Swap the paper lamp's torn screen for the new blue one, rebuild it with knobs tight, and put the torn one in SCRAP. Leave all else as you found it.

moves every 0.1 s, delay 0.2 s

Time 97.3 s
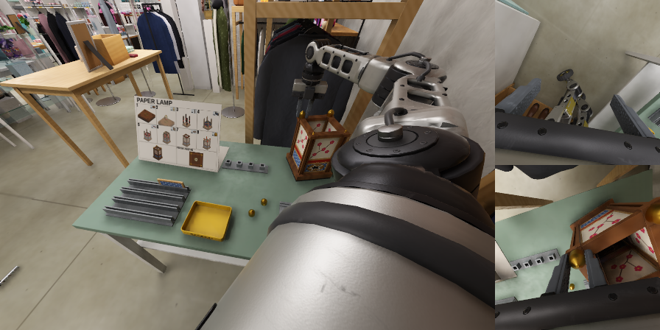C545 R560586400500600500600500498024e582533332 L401566184500600500480500598110e429537122 E450545

R500500500501443499500
R500500500501444500500
R500500501500444500500
R500500501500443500500
R499500500501443500500
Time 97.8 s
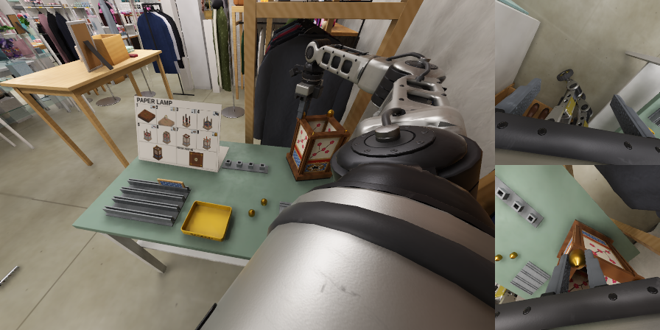C545 R560586400500600500552501585024e582533332 L401566184500600500480500598110e429537122 E450545

R500500500501444500500
R500500501501444500500
R500500501501443500500
R500500501501443500500
R500500500501443500500
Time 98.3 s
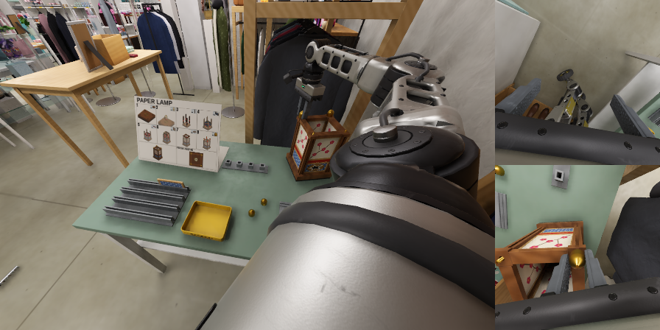C545 R560586400500600499452500588024e582533332 L401566184500600500480500598110e429537122 E450545

R499500500501444500500
R499500500501444500500
R500500501500447500514
R500500501500466500509
hold
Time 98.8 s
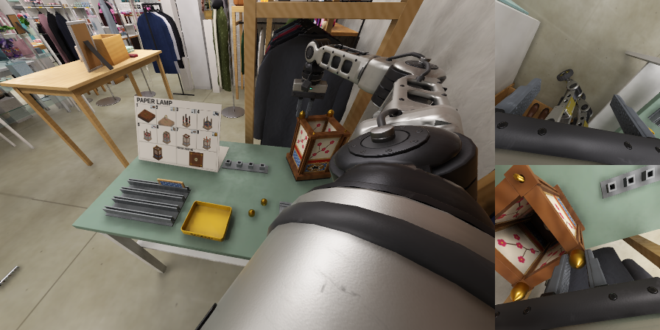C545 R560586400500600500400500503025e582533332 L401566184500600500480500598110e429537122 E450545

hold
R500499500500500500500
R500500500
hold
hold
hold
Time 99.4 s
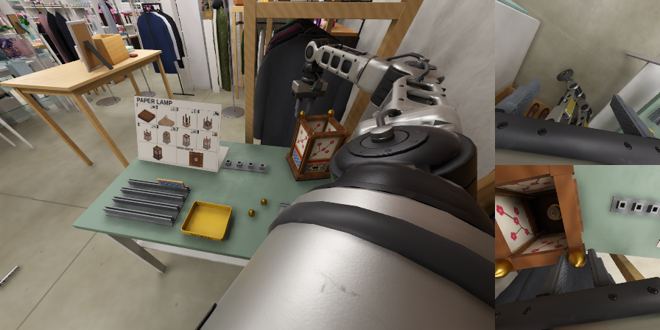C545 R560586401500600500402500483033e582533332 L401566184500600500480500598110e429537122 E450545

R500500500500523500500
R500500500500547500500
R500500500500556500500
R500500500500556500500
R500500500500557500500
R500500500500557500500
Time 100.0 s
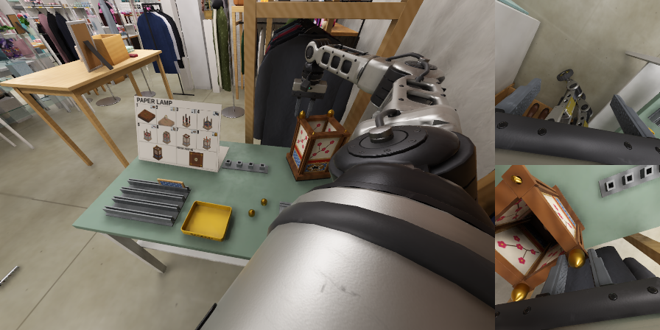C545 R560585401500600500411500545033e582533332 L401566184500600500480500598110e429537122 E450545

R500500500500556500500
R500500500500556500500
R500500500500557500500
R500500500500557500500
R500500500500556500500
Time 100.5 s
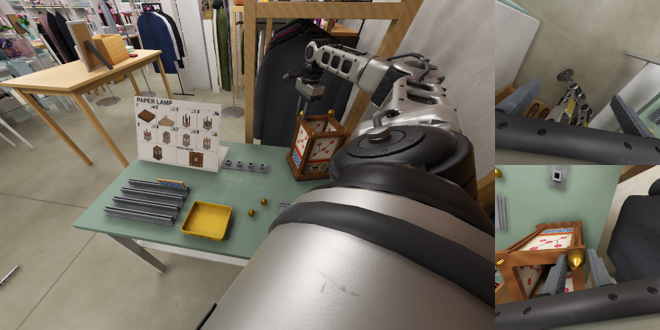C545 R560585401500600500495500600033e582533332 L401566184500600500480500598110e429537122 E450545

R500500500500556500500
R500500500500557500500
R500500500500557500500
R500500500500556500500
R500500499500556500500
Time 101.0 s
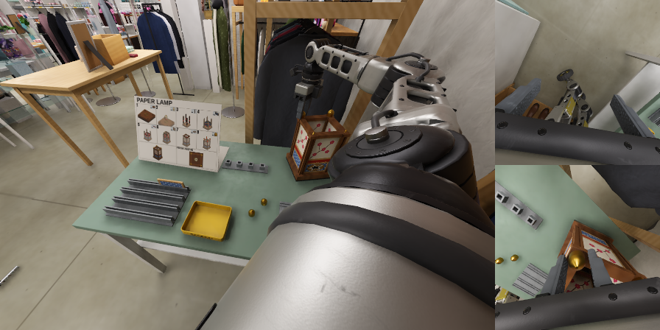C545 R560585401500600500584500554033e582533332 L401566184500600500480500598110e429537122 E450545

R500500499500557500500
R500500500500557501500
R500500501500556501500
R500500500500556500500
R500500500500557500500
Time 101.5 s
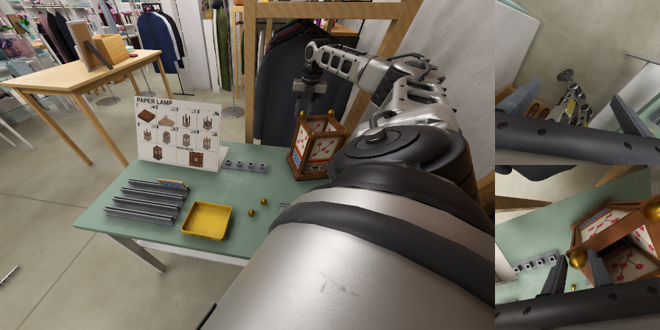C545 R560585401500600500584500446033e582533332 L401566184500600500480500598110e429537122 E450545

R500500500500553500500
R500500500500533500500
R500500500500512500500
hold
R500500500500500500467
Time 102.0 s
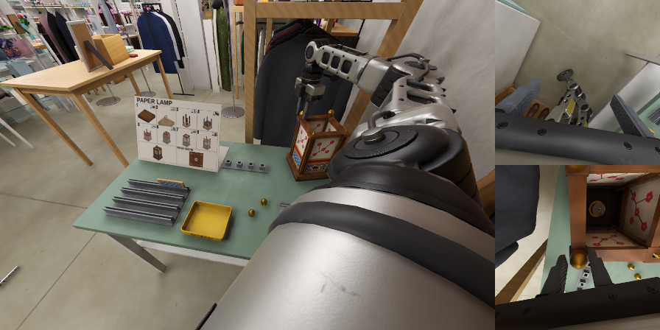C545 R560586401500600500528500404033e582534332 L401566184500600500480500598110e429537122 E450545

hold
hold
hold
R500500500500496500500
R500500500500476500500
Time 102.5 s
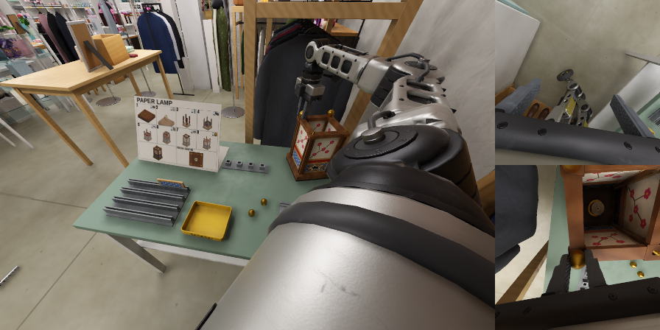C545 R560585401500600500527500404023e582534332 L401566184500600500480500598110e429537122 E450545

R500500500500456500500
R500500500500446500500
R500500500500444500500
R500500500500443500500
R500500500500443500500
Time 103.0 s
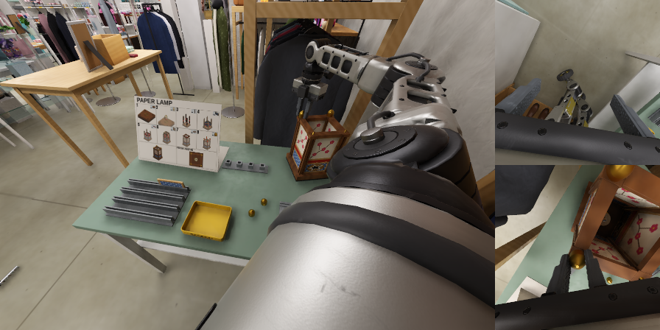C545 R560585400500600500580500439023e582533332 L401566184500600500480500598110e429537122 E450545

R500500500500443499500
R500500500500444499500
R500500500500444500500
R500500500500443500500
R500500500500443499500
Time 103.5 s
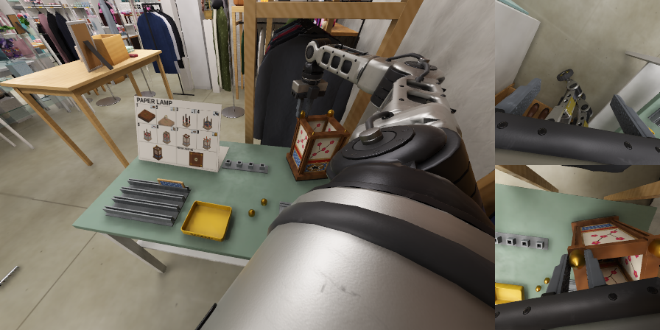C545 R560585400500600500592500538023e582534332 L401566184500600500480500598110e429537122 E450545

R500500500501443499500
R500500500501444500500
R500500501500444500500
R500500501500443500500
R500500501501443500500
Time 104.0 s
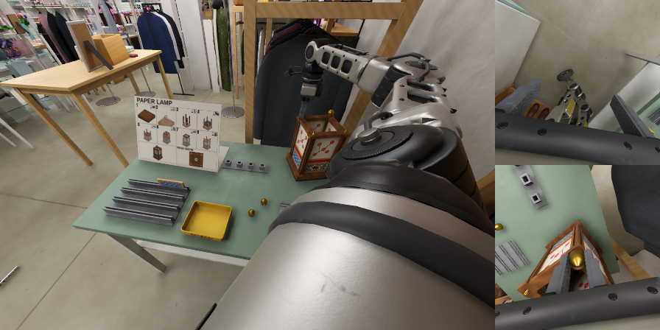C545 R560585400500600500513500599023e582534332 L401566184500600500480500598110e429537122 E450545

R500500500501443500500
R500500501501444500500
R500500501500444500500
R500500501500443500500
R500500500501443500500
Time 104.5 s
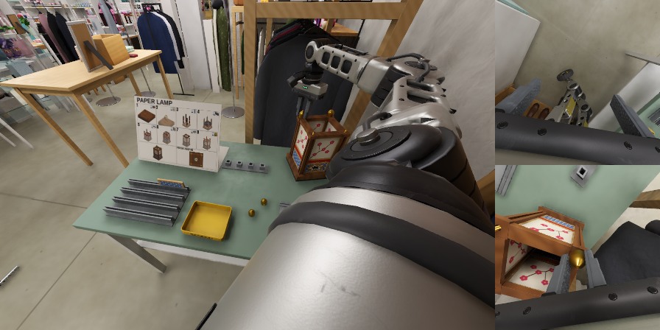C545 R560585400500600500421500561023e582534332 L401566184500600500480500598110e429537122 E450545

R500500500501447500514
R500500500500467500510
R500500500500488500500
R500500500
hold
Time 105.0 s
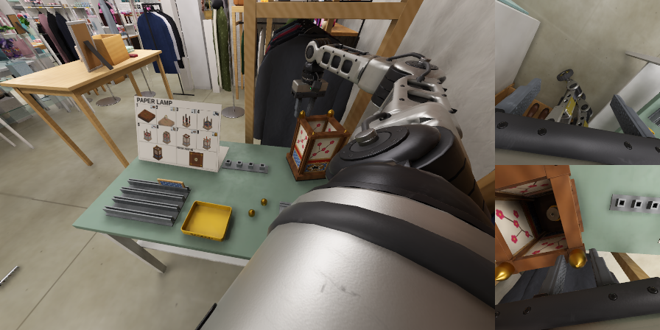C545 R560585400500600500401500483033e582533332 L401566184500600500480500598110e429537122 E450545

hold
R500500500500523500500
R500500500500546500500
R500500500500556500500
R500500500500557500500
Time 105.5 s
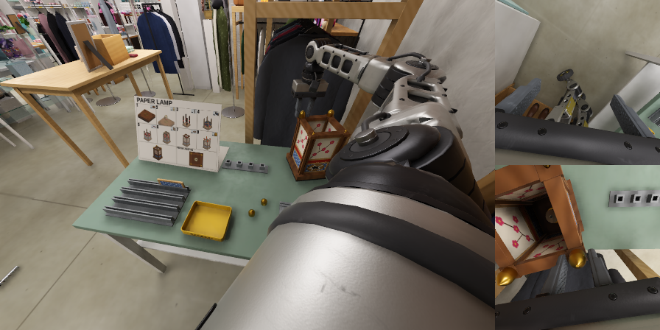C545 R560585400500600500401500515033e582533332 L401566184500600500480500598110e429537122 E450545

R500500500500557500500
R500500500500556500500
R500500500500556500500
R500500500500557500500
R500500500500557500500
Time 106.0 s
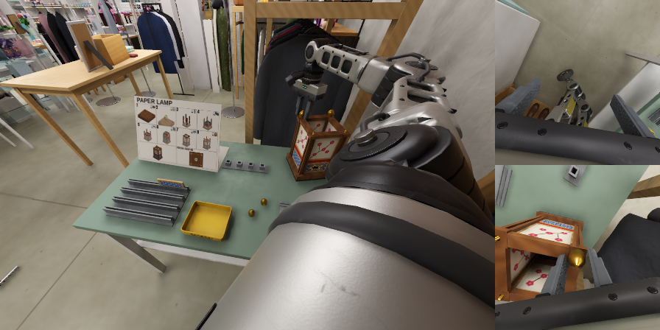C545 R560585401500600500464500593033e582534332 L401566184500600500480500598110e429537122 E450545

R500500500500556500500
R500500500500556500500
R500500500500557500500
R500500500500557500500
R500500500500556500500
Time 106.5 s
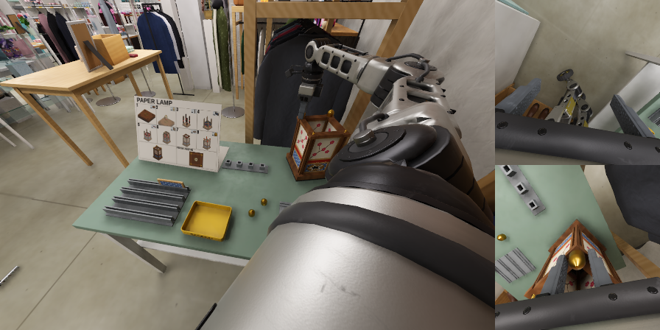C545 R560585401500600500563500578033e582534332 L401566184500600500480500598110e429537122 E450545

R500500500500556501500
R500500500500557501500
R500500500500557500500
R500500500500556500500
R500500500500556500500
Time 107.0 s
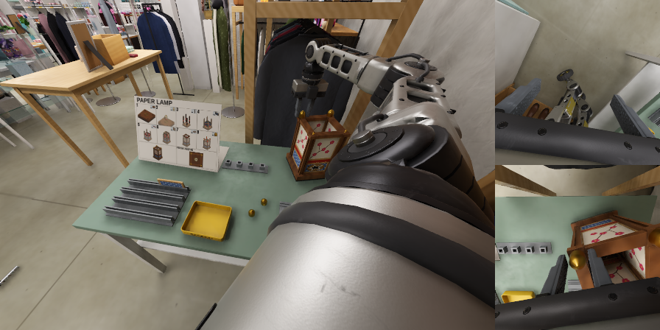C545 R560585401500600500599500484033e582534332 L401566184500600500480500598110e429537122 E450545

R500500500500557500500
R500500500500557500500
R500500500500556500500
R500500500500556500500
R500500500500557500500
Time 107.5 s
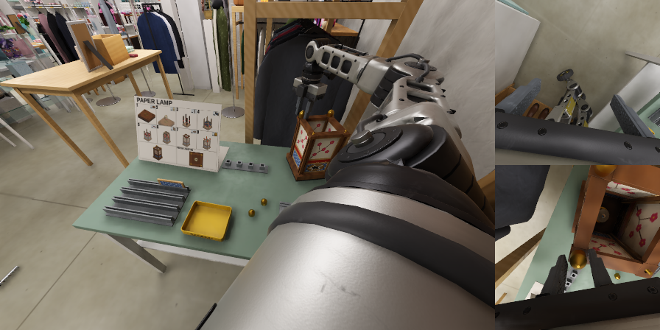C545 R560585401500600500526500403033e582534332 L401566184500600500480500598110e429537122 E450545

R500500500500557500500
R500500500500553500500
R500500500500533500500
R500500500500512500500
hold
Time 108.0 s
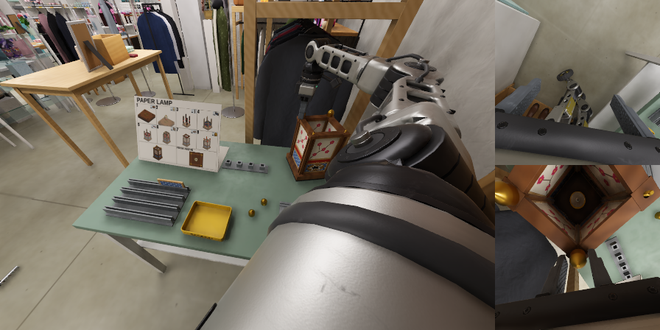C545 R560585401500600500448500414033e582534332 L401566184500600500480500598110e429537122 E450545

R500500500500500500467
hold
hold
hold
hold
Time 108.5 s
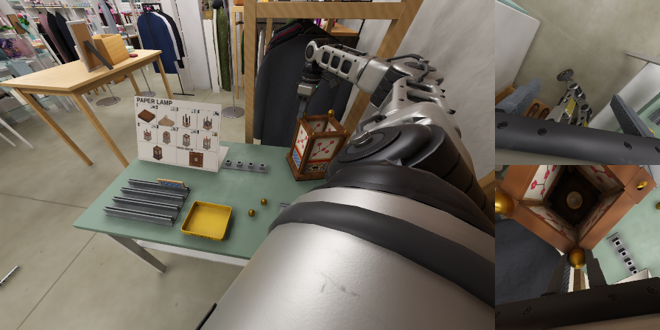C545 R560585401500600500447500415024e582534332 L401566184500600500480500598110e429537122 E450545

hold
R500500500500476500500
R500500500500453500500
R500500500500444500500
R500500500500444500500
R500500500500444500500
R500500500500444500500
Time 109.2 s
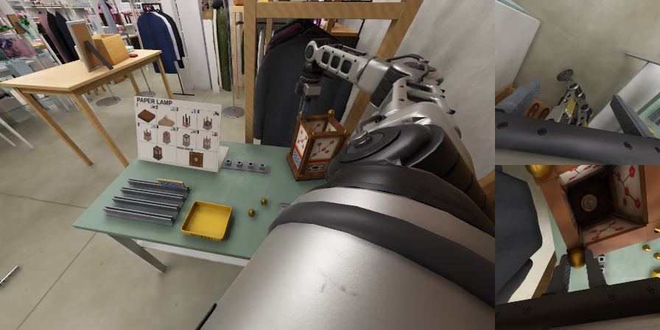C545 R560585400500600500519500402024e582534332 L401566184500600500480500598110e429537122 E450545

R500500500500443500500
R500500500501443500500
R500500500501443500500
R500500501500443500500
R500500501500444500500
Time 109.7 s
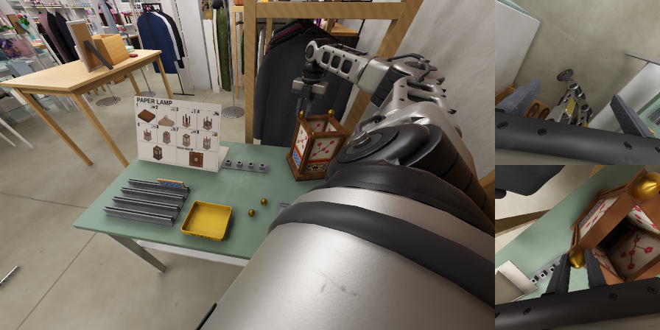C545 R560585400500600500595500467024e582533332 L401566184500600500480500598110e429537122 E450545

R500500500500444500500
R500500500501443500500
R500500500501443500500
R500500500500443499500
R500500501500444499500
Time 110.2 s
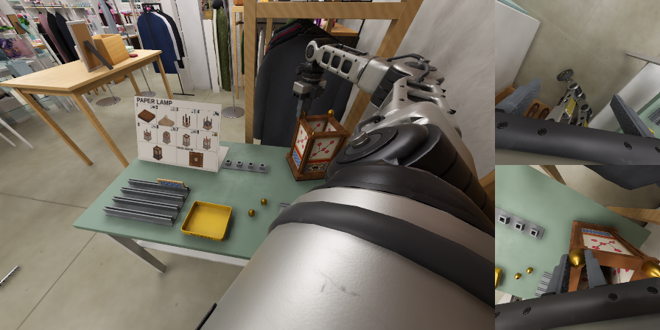C545 R560585400499600500576501565024e582534332 L401566184500600500480500598110e429537122 E450545

R500500501501444500500
R500500501501443500500
R500500501501443500500
R500500501501444500500
R500500501501444500500
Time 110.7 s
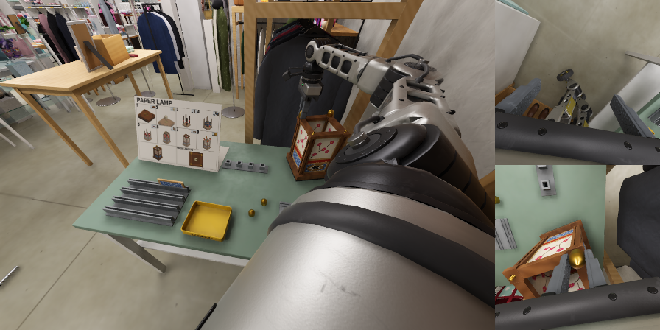C545 R560585400500600499481501598024e582534332 L401566184500600500480500598110e429537122 E450545

R500500501501443500500
R500500501500443500500
R500500500500443500500
R500500500500444500500
R500500500500447500500
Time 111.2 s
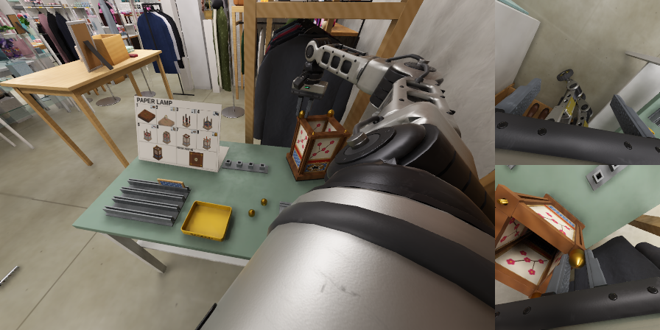C545 R560585400500600500405500533024e582534332 L401566184500600500480500598110e429537122 E450545

R500498500500467500500
R500496500500488500500
hold
hold
hold
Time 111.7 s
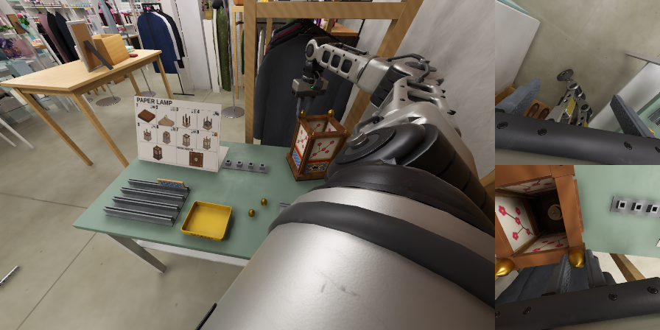C545 R560584401500600500402500483024e582534332 L401566184500600500480500598110e429537122 E450545

R499483500
R497469497500502500500
R488472483501513500500
R477487466500525500500
R470503454499533500500
